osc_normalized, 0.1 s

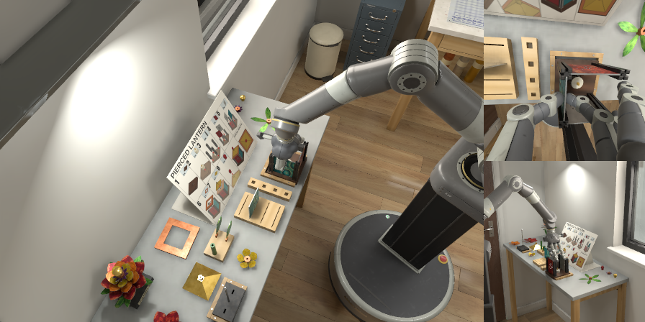R 321 -528 989, -12 -5 -99, -92 -38 13, 0, tips 0 -13 175, 30 103 173, 0 10 178, -30 106 172. Base. Camera 937 -63 2154, -36 -41 -84, -72 69 -3

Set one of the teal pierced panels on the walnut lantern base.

[0.000, 0.000, 0.000, 0.000, 0.000, 0.000, 0.89, 0.000, -0.020, 0.000, 0.000, 0.032, -0.026, 0.000, 0.025, -0.006, 0.000, 0.031, -0.018, 0.000, 0.000, 0.000]
